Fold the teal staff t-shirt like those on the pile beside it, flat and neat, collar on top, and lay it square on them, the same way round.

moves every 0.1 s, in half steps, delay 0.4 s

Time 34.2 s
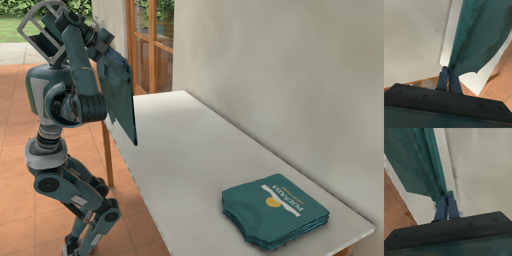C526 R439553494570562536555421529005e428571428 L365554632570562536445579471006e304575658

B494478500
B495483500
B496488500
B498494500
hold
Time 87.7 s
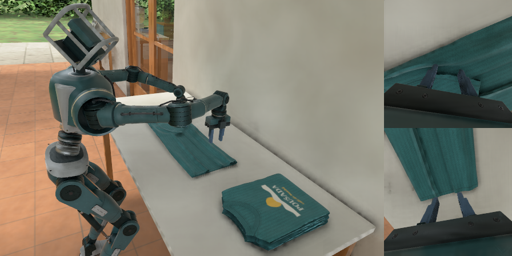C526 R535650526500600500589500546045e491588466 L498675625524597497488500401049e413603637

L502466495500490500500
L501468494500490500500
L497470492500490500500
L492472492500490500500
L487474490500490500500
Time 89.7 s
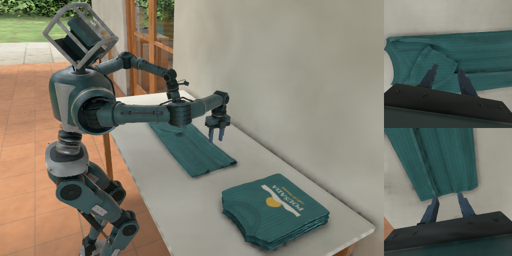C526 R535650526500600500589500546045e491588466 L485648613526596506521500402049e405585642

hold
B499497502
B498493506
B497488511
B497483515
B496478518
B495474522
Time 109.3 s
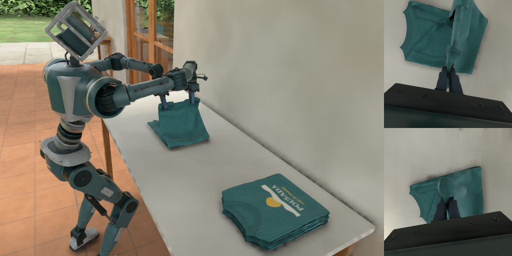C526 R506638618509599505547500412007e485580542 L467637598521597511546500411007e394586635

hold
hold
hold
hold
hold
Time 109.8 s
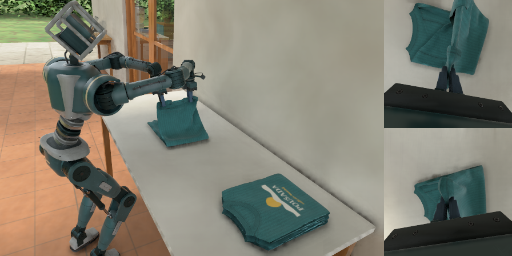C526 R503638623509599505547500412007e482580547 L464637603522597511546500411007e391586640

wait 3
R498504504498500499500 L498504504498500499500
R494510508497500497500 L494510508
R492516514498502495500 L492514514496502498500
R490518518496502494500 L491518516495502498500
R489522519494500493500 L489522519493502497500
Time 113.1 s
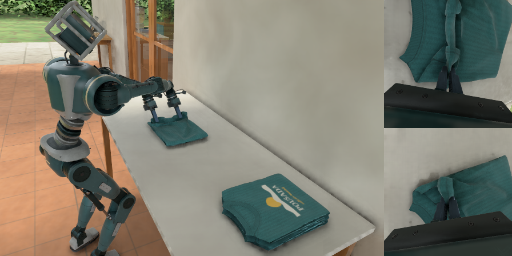C526 R490674644542588479533463413007e455603586 L452674624538589476535462414007e362616666

R500500500502500501507 L500500500502500501507
R500498500503500503521 L502500501504500502521
R503498499503500503500 L501500498505500502500
R501498498505498502524 L501500498505498502524
R501500498505498502500 L501498498505498502500
R503498499505498502520 L501498498505498502520
R500500500504498502500 L501498498505498502500
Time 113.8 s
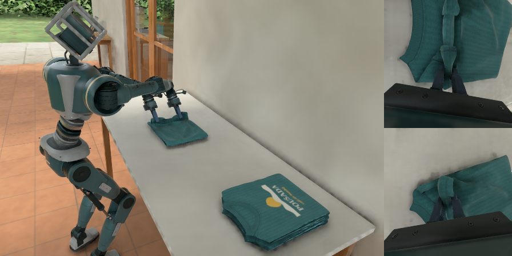C526 R490674644541589480534465413023e456602585 L452674624537590478535464414022e363615665

R500498500504498502519 L500500500505498502519
R500498500505498502500 L501500498
R503498499505500502500 L501500498505500504500
R503502497507498503500 L502500496507498505500
R502504496508496506500 L502502496509498504500
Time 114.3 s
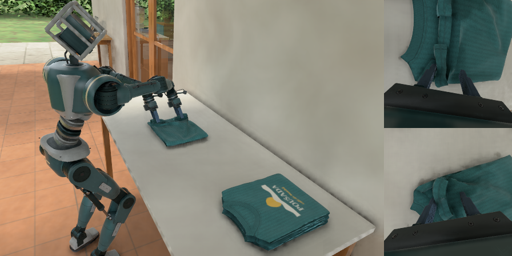C526 R490674644540590484536469412061e460600582 L452674624536592483538469413060e365614665

R504502495508496506500 L501504498509498504500
R501502498509498504500 L501504498509498504500
R500504500509498504500 L501504498510496507500
R500504500510496507500 L501504498510496507500
R502502501510496507500 L500504500511496505500e517484490
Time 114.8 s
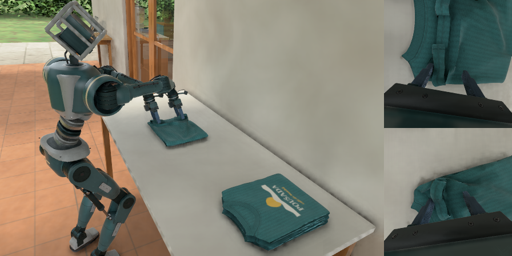C526 R491674643537593491539476411070e464599578 L453674623533594489540476411070e368612663

R502502501511496505500 L499504502511496505500
R499504502513496506500 L500502500510498507500
R499504502512496507503 L499504502512498507500
R498502504510496507500 L498504504513496506500
R495502507511496505494 L495504507511496505496
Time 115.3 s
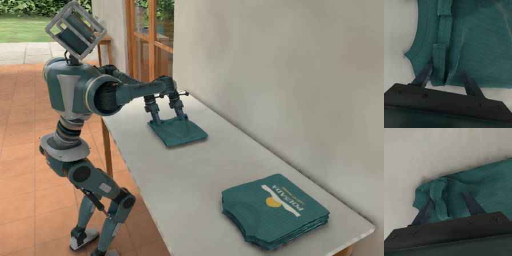C526 R491675643532595501543486411070e469597573 L453675623528596499544486411070e372610660

R491504516509496504500 L491504516508498506500
R486504527507498505494 L486502527507498505493
R479504539507498505500 L481502538507498503500
R474502543507498503495 L476502544507498503495
R477502542507498503500 L476502544507498503500
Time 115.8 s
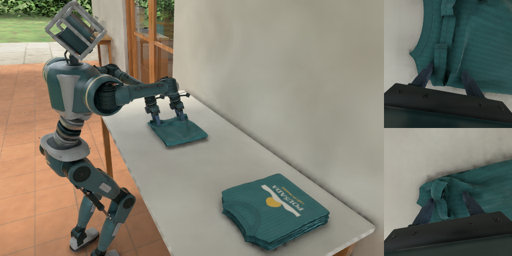C526 R490676644527595512546498411066e473597568 L452676624523597509546498411066e377607657

R478502541505498502493 L478502541505498502493
R478502541505498502500 L480502539505498502500
R479502539505498502494 L480502541505498504494e480486515
R479502537 L480502539e478488516
R480500535503498503496 L482500536504500502496
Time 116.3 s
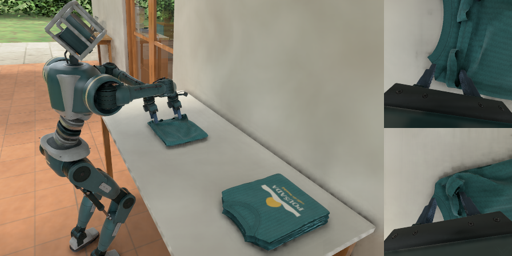C526 R485677655524596518548505412053e469600573 L447677634519597516548505412053e373606661

R482498531 L483498530504500502500
R487494525504500502500 L484492526504500502500
R487480520 L489480521
R490468518502500501505 L492466518500500500505
R496464509498500499500 L496464509
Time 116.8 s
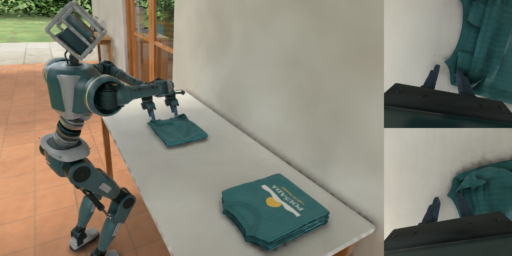C526 R479677665521595522549509413040e462604581 L441677644517597520549509413040e367604665

R500468500496500498508 L499466502498500499509
R502470496496500498500 L502468496496500498500
R503470493494502499505 L503470493495502498506
R505472489494502499500 L505472489495502498500
R507472488494502499506 L506472487495502498505
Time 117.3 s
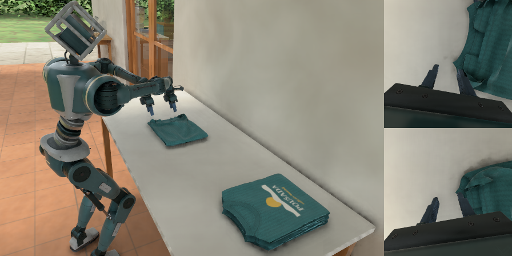C526 R477670669521595522549509413049e457602584 L439670649517596520548510413049e363601668

R509474484 L509474484
R510474482496502500504 L510474482496500498504
R511474479495502498500 L511476479496500498500
R512476477495500498504 L512476477496502498504
R515476476496500498500 L513478475496502498500e515484491
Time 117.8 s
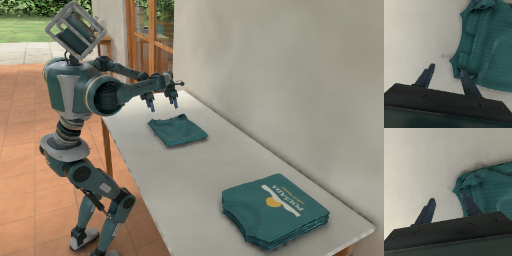C526 R479663666522596517548505412061e458598584 L440662646519597515547505412062e362598668

R516480474496502500500 L513480475496500498500
R509488484 L507488484
L502496495498500499500
L500500500
hold
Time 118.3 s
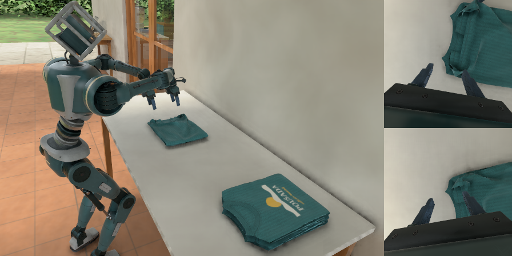C526 R482656661523596513547501412069e462593580 L443656640521597512547501412070e365595667

R499502497500500500506 L501502498500500500506
R501506492 L509508495
R505512485 L515514491
R506516481e516494483 L517516490
R505518483 L518518488
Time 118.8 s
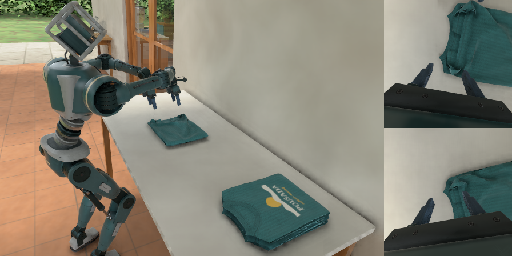C526 R482655659523597512547500412069e463592579 L444655639521597511547500412070e366594666

R505518485 L517518490
R503522484500500500503 L517520490500500500503
R505522485 L517520492
R504520486 L515522491
R503522488 L514522493
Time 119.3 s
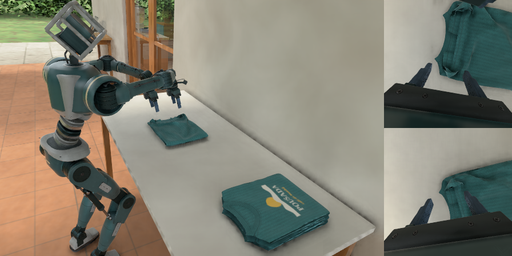C526 R483659655523597512547500412075e467591576 L448659636521597511547500412076e369596664

R502522490500500500505 L514524493500500500505
R502524490 L511524496
R501524492 L508524497
R500526496 L505526498
R501528498 L504528500
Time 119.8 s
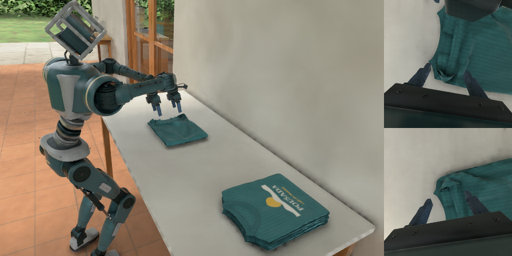C526 R484665651523597512547500412083e470593573 L452664634521597511547500412083e373600661

R500532500 L504532502
R498534499500500500504 L504534502501500498505
R498532499 L502534501
R499528502 L500528500500500500497
R498520505 L498518504
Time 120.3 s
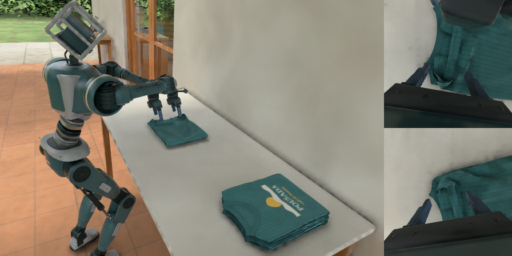C526 R484672650523597512547500412083e470596572 L454671634521597512547500412084e376604659

R493510510 L495510511e493496506
R489504519 L489504521
R483504528 L485502530
R481504533500500500503 L483502534
R482502531 L484502532
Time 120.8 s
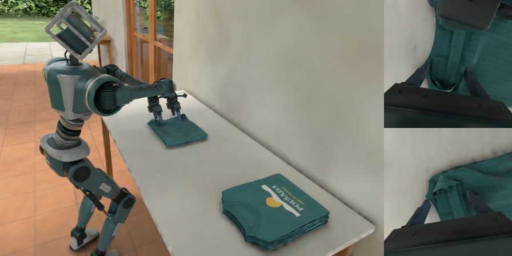C526 R484679651523597512547500412087e469601573 L454679635521597512547500412085e376608658

R483500530500500500497 L485500530
R483500530 L485500530
R483502530501500498500 L485500528
R483502528 L485502528
R487502525 L487502525
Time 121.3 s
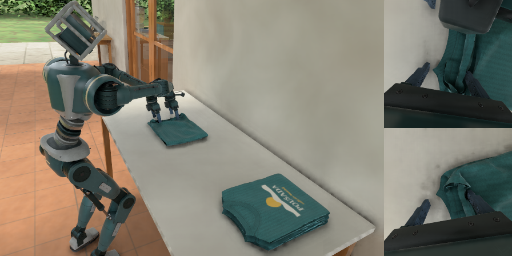C526 R480679658523597512547500412090e463603580 L450679642521597512547500412085e371607662

R488500523 L488500523
R491494520 L487492519
R492484518 L488484517
R495476515 L488476512
R497472512 L490472509e487476510
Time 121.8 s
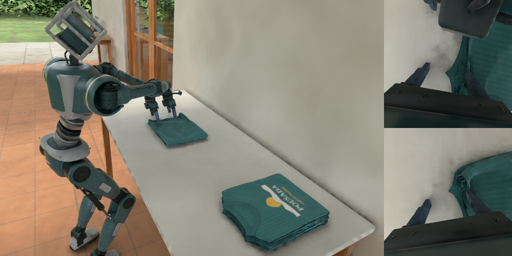C526 R476680665524596512547500412085e453606587 L446679650521597512547500412085e366607665

R501472507 L492472503
R504474502 L495474498
R507476499 L496476494
R508478497 L499478493500500500500
R509478495 L500480489
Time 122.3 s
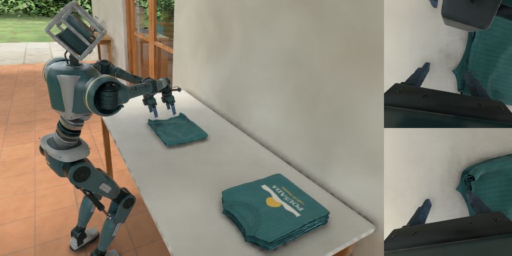C526 R474674670524596513547500412085e446607591 L443674653521597512547500412085e362604668

R510480491499500502500 L499480487
R512480488 L500480485
R512480488 L504482482
R515482485 L505482478
R516482483 L504482476
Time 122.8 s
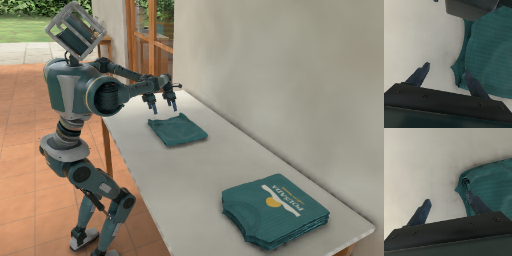C526 R476668669524596512547500412085e449603590 L443668651521597511547500412085e361601669

R517482481 L505482474
R518484479 L508484473
R521484477 L508486471
R519486476 L508488471
R511492485 L506492481
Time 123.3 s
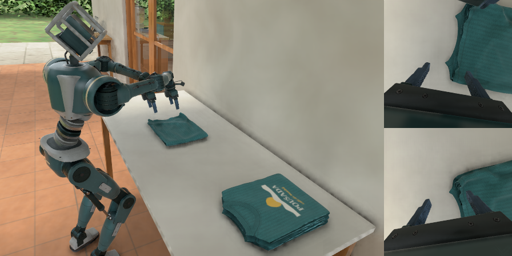C526 R480663665523596512547500412085e456598586 L443663646521597512547500412085e363598668

R504498495
hold
hold
R503506497 L499504497
R508510497500500500505 L498510495498500499505
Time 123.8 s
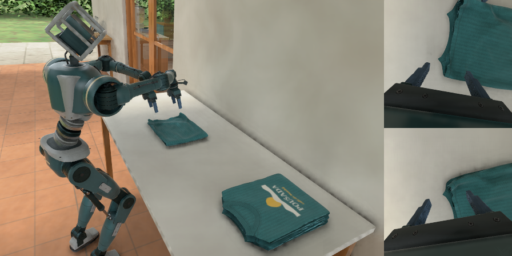C526 R484660660523596512547500412085e462595580 L445660639521597512547500412085e367597666

R513518495 L500520491497500501500
R517526492499500497500 L500526489
R519534491 L500532485497502501500
R518536493500502496500 L497536486497502501500e503514497
R516538494500502496500 L499540488497500503500e507516494
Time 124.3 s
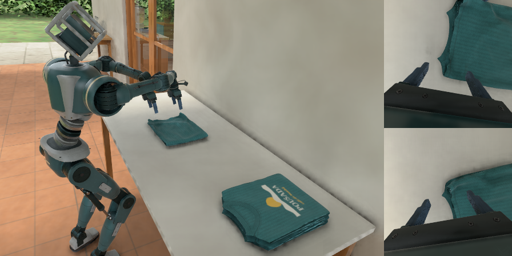C526 R485662660523597512547500412090e463595580 L445661639522597511547499412090e367598666

R511542494500500496500 L501542492496500500500e507518494
R506544496 L501544494e504524495
R501542498 L500542496
R501536498 L501536498499500502500
R501532498 L501532498
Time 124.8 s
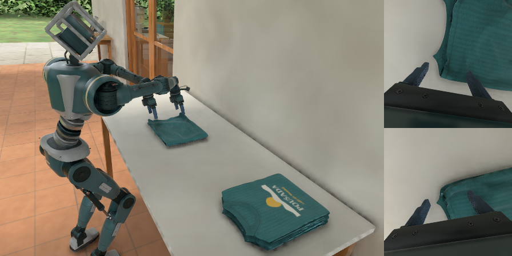C526 R490671657526596511546498411090e463600580 L445670635520598508547498411090e368602664

R500524500 L500524500500500500500
R500516500 L500516500
R500510500 L499508502
R500510500
hold
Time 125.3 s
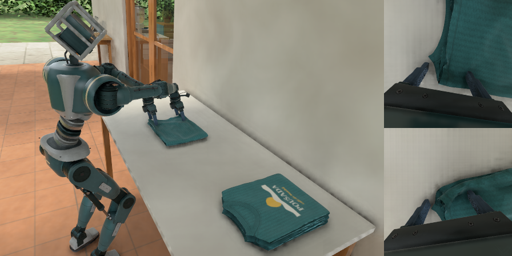C526 R490681657527596511546497411090e462606580 L445681634519598507546497411090e369607663

hold
hold
R500508500501500503492 L502504501502500501492
hold
hold
R497508503502500501497 L498506504
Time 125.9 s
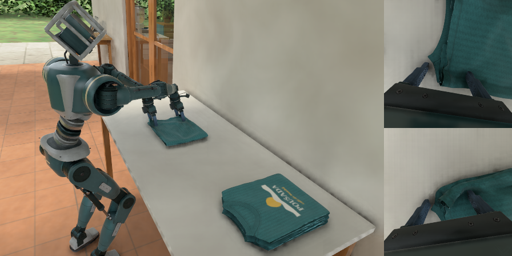C526 R490681657528595511546496411090e461607581 L445682634520598507546496411090e369609663

hold
hold
hold
R497508503501500503490 L498504504501500503491
R497508503501500503490
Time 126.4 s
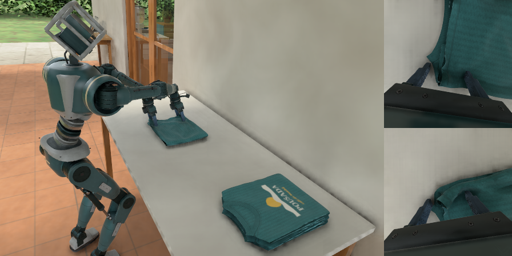C526 R490681656528595510546496411080e461607581 L445682634521598507546496411082e369609663

R497508503
R497508503503500503503
R497508503503500503493 L498506504502500501492
R499508502501500503490
R499508502501500503490
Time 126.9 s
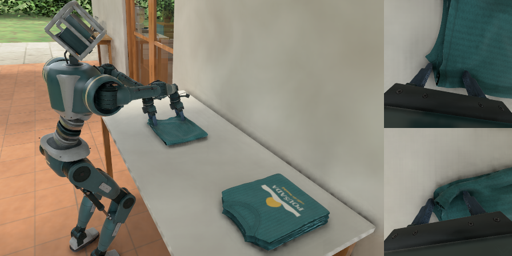C526 R490681656528595510546495411071e460607581 L445682634520598506546496411074e369609663

hold
R497508501
hold
R497508501502500501490 L498504504501500503490
R497508501502500501490
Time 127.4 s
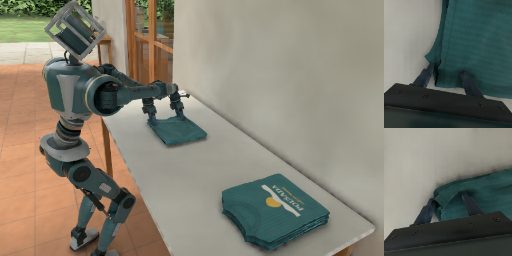C526 R490681657528596510546496411064e460607581 L445682634521598506546496411066e369609663

hold
hold
R497508503501500503492 L500506504502498501490
L500506504502498501490
hold
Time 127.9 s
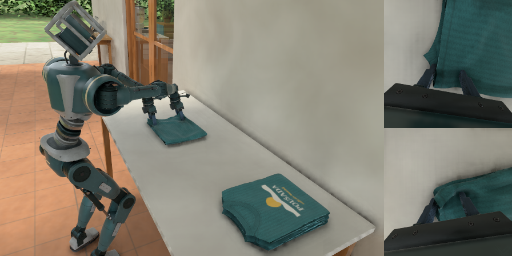C526 R490681656528595510546496411055e461607581 L445681634520598506546496411056e369609663

hold
R497510501501500503490 L498506504502500501491
R497510501501500503490
hold
hold
R497510503502498501491 L498506504501500503492
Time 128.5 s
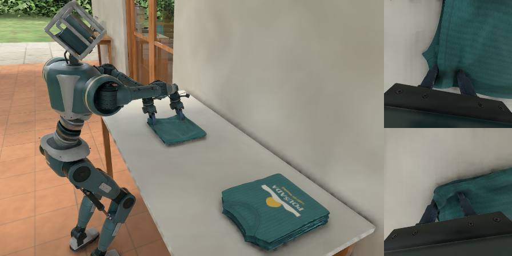C526 R490681656528595510546496411048e461607581 L445681634520598507546496412047e369609663

hold
R499510502499500502500
R499510502
R497510501501500503490 L498506504502500501490
R497510501501500503490 L498506504502500501490
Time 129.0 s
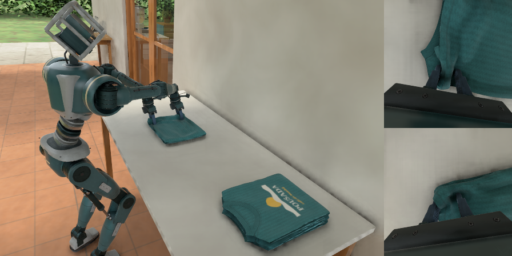C526 R490681656528595511546497411036e461606581 L445681634521598507546496411031e369609663

hold
L498506504499500502503
R497510501500500500490 L498506504499500502492
R497510501500500500490 L499506502501500503490
hold
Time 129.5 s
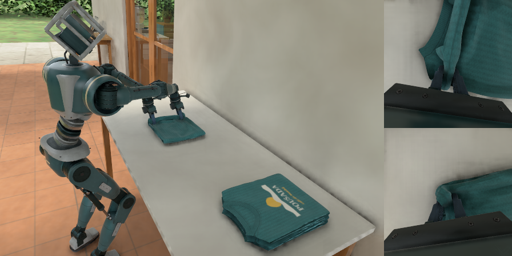C526 R490681657528596511546497411022e461607581 L445681634521598507546497411022e369609663

hold
hold
R498510499501500503492 L498506504500500500491
R498510499501500503492
R500510500
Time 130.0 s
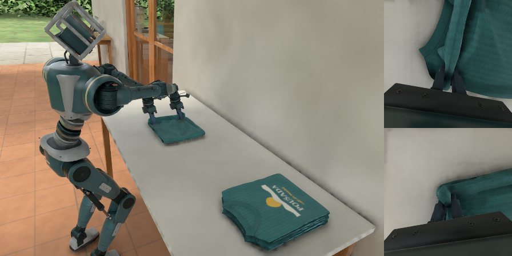C526 R490681657528595511546496411015e461607581 L445681634520598507546497411017e369609663

hold
R498510499499500502495 L499508502501500503495
L499508502501500503495
hold
hold
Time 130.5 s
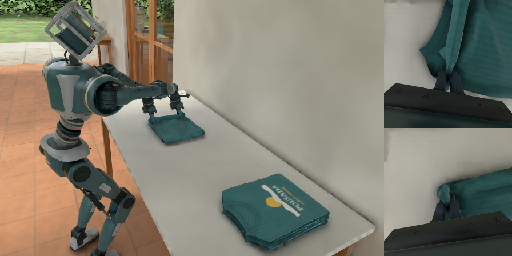C526 R490681657528595511546497411010e461606581 L445681634521598507546496411010e369609663

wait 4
R500504500 L499500502
R501496498 L499492502
R501484498500498500500 L500482500502500501500
R502474496502498501500 L501472498
R502466496 L502466496502500501500
R502462496 L502464496
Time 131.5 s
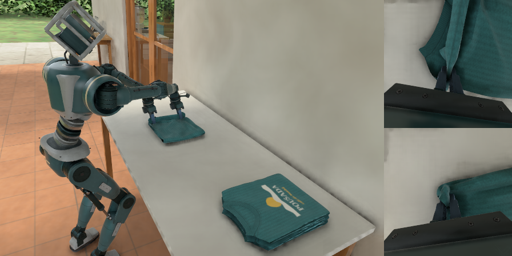C526 R490681657527596511546497411009e461606581 L445681634520598507546497411009e369609663

R501462498502500501500 L502460496502498501500e504472500
R503462497 L501462498
R502466496 L502466496502500501500
R501468498 L502470496
R501474498502498501500 L502474496502500501500
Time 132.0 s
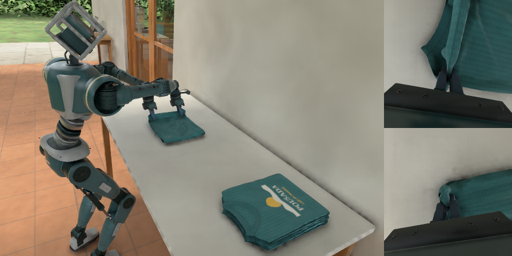C526 R490674656527596512546498411009e465602578 L446674634519598508546498411009e370605663

R501480498 L501480498
L501490498
R500498500
hold
hold
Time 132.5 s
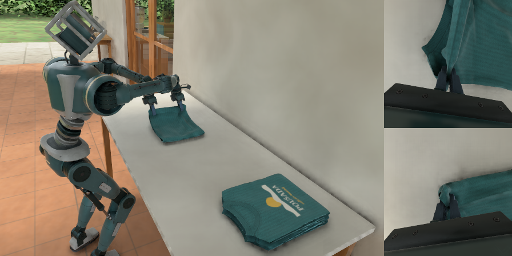C526 R491665655526596513547500412009e467596576 L446665633519598510547500412008e370600663

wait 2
R502490496 L502488496
R503478493 L503478493
R506470492 L504470491
R506468492 L505470489
R504468491 L506468487500502500500
R505464489500502500500 L506466487
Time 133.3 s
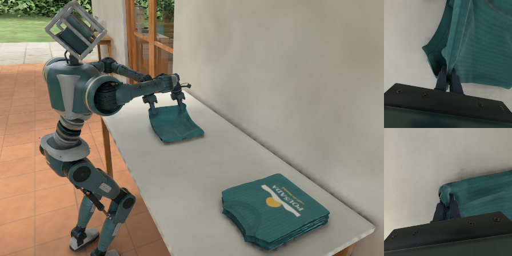C526 R491663655526596514547500412009e468595575 L446663633519598510547500412008e371599663

R507462488 L507462488
R508462486 L506462485e511472490
R509460484e508474486 L506460485
R506458485e506470485 L506458485499502502500
R509456484 L507456484
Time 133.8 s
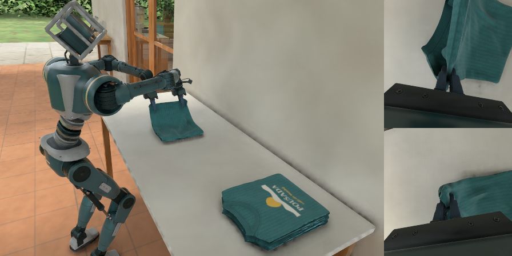C526 R492655652526596514546500411009e470590572 L448655630519598510546500411008e373595662

R510458482 L508458482
R511456481500502500500 L508456482
R511452481 L508454482502502501500
R510450478502502501500 L509450480
R513450475504504502500 L510450476504502502500
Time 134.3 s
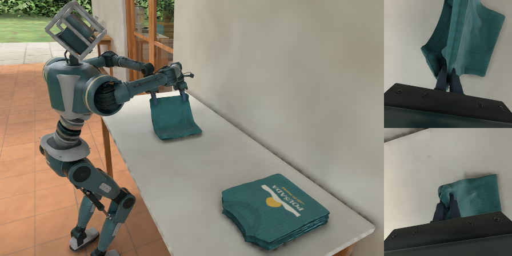C526 R494644649526596514546500411009e473583567 L450644626518598509545500411008e375588659

R512450473503504503500 L509450474504504502500
R512448473503502503500 L510448472504504502500
R512446473504502502500 L509448474504504502500
R512448473504504502500 L509450475504504502500
R510450472 L506450481504502502500
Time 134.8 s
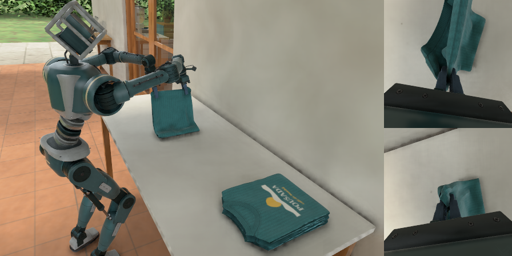C526 R497631643526595515544502410009e475577561 L452631620518598511544502410008e379582654

R509452475504504502500 L504452486505504502500
R507452479505508502500 L500452491507508503500
R506454481510514502500 L496454500510514502500
R502454481512518503500 L492454509512518503500e491468490
R500454480514520504500 L489454515514520504500e488466493
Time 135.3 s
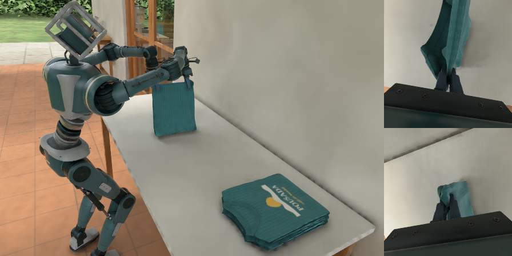C526 R500618636524596517542505409009e477571553 L455618614517598513542505409008e383575647

R497454481514520504500 L487456519514520504500
R499458482514520504500 L486460522514520504500
R496466485514520504500 L484466526514520504500
R492470488514522504500 L483470528514522504500
R491478492512522503500 L486478527514522502500
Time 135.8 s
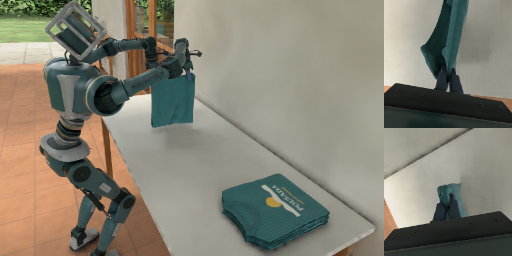C526 R501605630524594522530515406009e479567545 L454605615516597520530515406008e383567643

R490484493513522501500 L488486527513522499500
R489490495512522499500e497488481 L490490528513520499500
R489490495512522499500 L490490528512520499500
R490490493512522499500 L492490529512522499500
R490492493512522499500 L491492531512522499500
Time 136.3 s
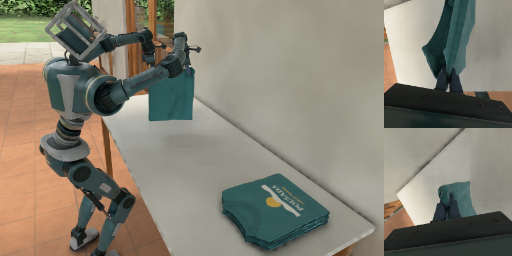C526 R500596627526592529511527404008e479564539 L450596621518594529510527404008e378562645

R487494494512522499500 L491494531512520499500
R485494494512522499500 L490494533512520499500
R485494494512520499500 L492494534512520499500
R487496494512520499500 L493494532512520499500
R485496494511520500500 L493496532512520499500e470498519
